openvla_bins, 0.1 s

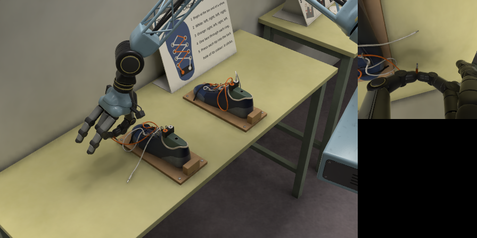R -211 54 1469, -25 82 51, -70 21 -69, 0, tips 0 -12 158, 30 101 173, 0 8 161, -30 102 173. Base. Camera 1087, -2 -77 -63

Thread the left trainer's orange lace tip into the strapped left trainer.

134 125 131 125 110 116 0 128 129 128 128 127 128 128 128 128 128 127 128 128 128 128
